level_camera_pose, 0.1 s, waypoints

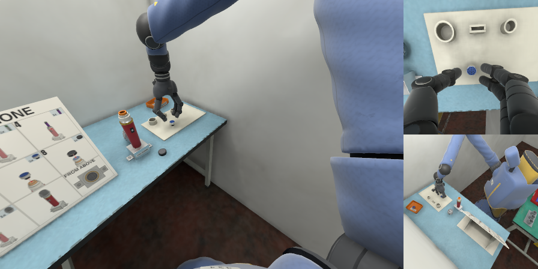R -161 366 580, 0 100 1, 72 -1 69, 39, tips 0 -32 177, 15 30 178, -15 30 178. Base. Camera 1194, 0 65 76, 100 0 0
R460591395500600501572499569039t500500500i500500500m500500500 B500500500

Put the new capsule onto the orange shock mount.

R460593395500600500572499569039
